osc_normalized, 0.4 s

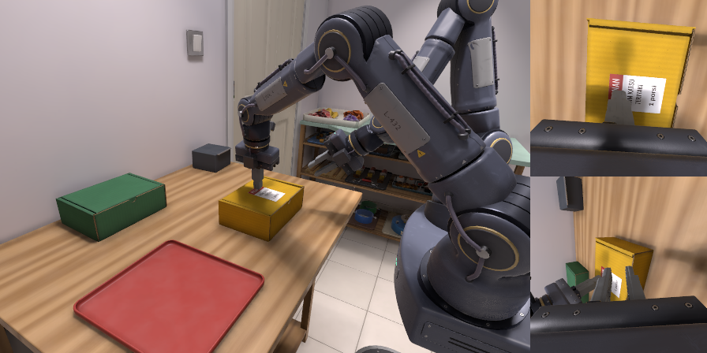R 435 -99 925, 76 0 -66, -64 -19 -74, 20. L 569 -4 878, 5 -21 -98, -100 0 -6, 0. Base. Camera 190 683 1226, 43 -82 -38, -88 -48 4

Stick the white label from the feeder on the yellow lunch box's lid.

[-0.017, -0.367, 0.147, -0.137, 0.200, 0.145, -0.49, -0.091, -0.001, -0.054, 0.000, 0.000, 0.000, 0.99, 0.000, 0.000, 0.000]
